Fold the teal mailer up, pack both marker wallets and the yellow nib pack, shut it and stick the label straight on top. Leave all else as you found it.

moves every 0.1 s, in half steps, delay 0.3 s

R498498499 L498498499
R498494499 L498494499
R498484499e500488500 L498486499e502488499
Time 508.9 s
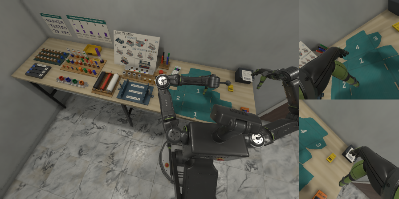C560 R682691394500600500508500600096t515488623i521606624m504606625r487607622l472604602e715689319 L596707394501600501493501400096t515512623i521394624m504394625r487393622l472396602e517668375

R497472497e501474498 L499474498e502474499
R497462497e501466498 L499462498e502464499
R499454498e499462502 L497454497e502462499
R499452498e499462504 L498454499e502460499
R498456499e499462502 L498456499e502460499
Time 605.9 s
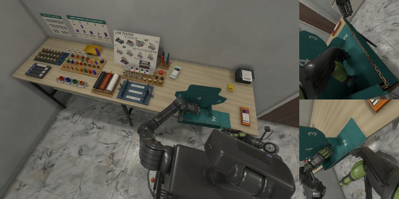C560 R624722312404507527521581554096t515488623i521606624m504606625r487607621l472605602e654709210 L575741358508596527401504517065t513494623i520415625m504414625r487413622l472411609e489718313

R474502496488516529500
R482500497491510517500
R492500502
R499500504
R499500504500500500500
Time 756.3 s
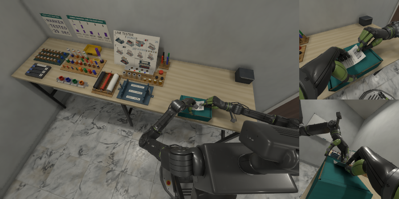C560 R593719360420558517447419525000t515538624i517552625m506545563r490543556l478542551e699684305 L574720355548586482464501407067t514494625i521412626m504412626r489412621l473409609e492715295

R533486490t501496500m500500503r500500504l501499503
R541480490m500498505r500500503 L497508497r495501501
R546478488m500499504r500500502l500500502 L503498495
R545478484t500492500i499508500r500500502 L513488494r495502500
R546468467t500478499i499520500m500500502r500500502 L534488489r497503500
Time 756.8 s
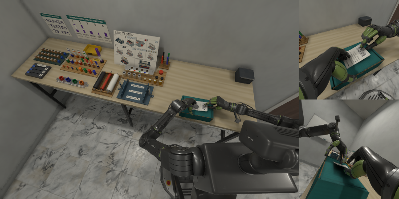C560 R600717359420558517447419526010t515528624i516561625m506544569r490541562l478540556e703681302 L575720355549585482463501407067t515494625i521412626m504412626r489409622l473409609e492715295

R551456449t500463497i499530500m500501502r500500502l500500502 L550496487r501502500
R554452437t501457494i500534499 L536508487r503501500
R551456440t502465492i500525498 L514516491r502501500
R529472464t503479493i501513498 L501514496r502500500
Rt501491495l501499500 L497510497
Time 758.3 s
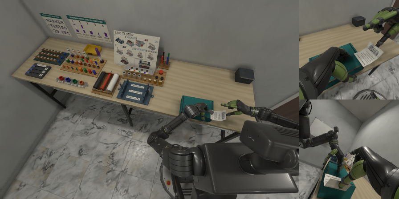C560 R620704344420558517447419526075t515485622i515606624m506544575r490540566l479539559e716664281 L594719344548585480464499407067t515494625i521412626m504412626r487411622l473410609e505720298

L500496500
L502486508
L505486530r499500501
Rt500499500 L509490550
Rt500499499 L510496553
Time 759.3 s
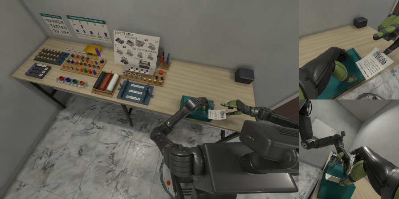C560 R620704344420558517447419526071t515489623i515606624m506544575r490540566l479539559e716664281 L597719356548585480464499407067t515494625i521412626m504412626r487411622l473410609e510717304

L495498497r498499500
L487486500r497499500
L462486507
L441492512r500499500
Rt499501500 L431496513r501500500
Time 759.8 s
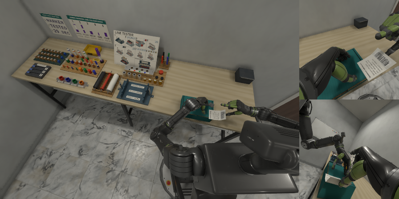C560 R620704344420558517447419526073t516487623i515606624m506544575r490540566l479539559e716664281 L596720357548586481464499407067t515494625i521412626m504412626r488411621l473410609e510717304

L431498513
L435500514
L443504511
L466510506
L487516500
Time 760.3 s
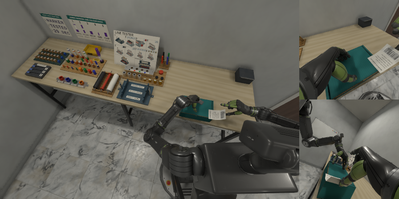C560 R620704344420558517447419526072t515488623i515606624m506544575r490540566l479539559e716664281 L580718360548585480464499407067t515494625i521412626m504412626r487411621l473410609e499715302

L497512497
Rt501500500 L499508496
L500496494
L498488488r498500501
L493488469r498501501
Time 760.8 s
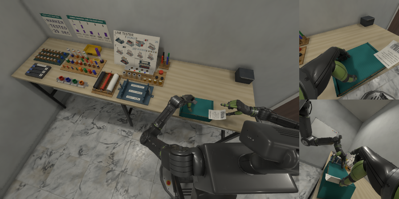C560 R620704344420558517447419526072t515488623i515606624m506544575r490540566l479539559e716664281 L574720362548586481464500407067t515494625i521412626m504412626r489411621l473410609e494714299

L486492448r500501500
Rt500501499 L486498441
L487504450r501500500
Rt500502500 L491512471
Rt501502501 L498518492
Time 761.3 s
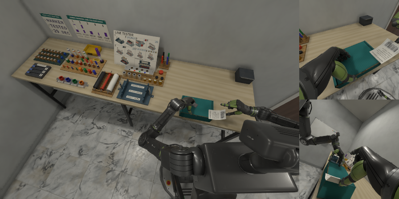C560 R620704344420558517447419526072t516488623i515606624m506544575r490540566l479539559e716664281 L572718354548586481464499407067t515494625i521412626m504412626r487411622l473410609e491714296

Rt500503501 L500512500
L499510498r499499500
hold
Lr498498501
Lr497498501
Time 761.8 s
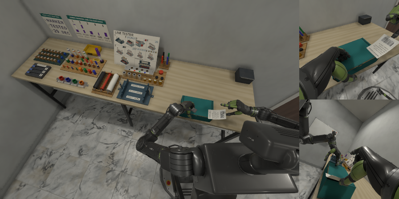C560 R620704344420558517447419526068t516492623i515606624m506544575r490540566l479539559e716664281 L571720349548586482464500407067t515494625i521412626m504412626r489412621l473410609e488715290

hold
Lr497498501
Lr497498501
Lr497498501
L499504498t500508500i500493500m500493500r496490501l499494498
L495482497t501518498i500482498m500482500r496480500l499487494
L487454500r496478499
L461438504r500487498e481476520
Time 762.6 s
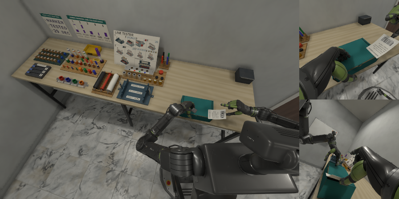C560 R620704344420558517447419526068t516492623i515606624m506544575r490540566l479539559e716664281 L571720349548586482464501407068t515494625i521412626m504411626r488412621l473409609e488715289

L434438502r502498500l500496498
L416438499r503502501
L411440498
L412442500
L416444501r500501500
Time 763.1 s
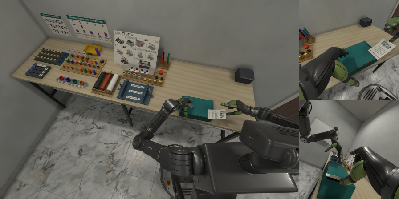C560 R620704344420558517447419526068t516492623i515606624m506544575r490540566l479539559e716664281 L561707349548585481464499407096t515512623i522394624m504394626r486391621l472396603e483710293

L450466501
L483488499
hold
hold
hold
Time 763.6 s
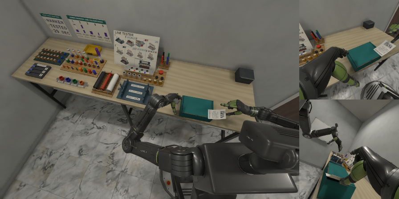C560 R620704344420558517447419526068t516492623i515606624m506544575r490540566l479539559e716664281 L542695349548585481464499407096t515512623i521394624m504394626r487393622l472395602e470699289

L499498498
hold
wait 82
Rt499500499
hold
hold
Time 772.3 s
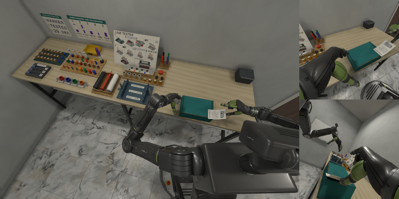C560 R620704344420558517447419526068t516492623i515606624m506544575r490540566l479539559e716664281 L542695349548585480464499407096t515512623i521394624m504394626r487393622l472395602e470699289

hold
hold
Rt501500500
hold
hold
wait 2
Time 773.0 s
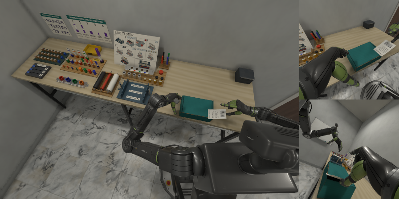C560 R620704344420558517447419526068t515492622i515606624m506544575r490540566l479539559e716664281 L542695349548585480464499407096t515512623i521394624m504394626r487393622l472395602e470699289

hold
hold
Rt501499500
hold
hold
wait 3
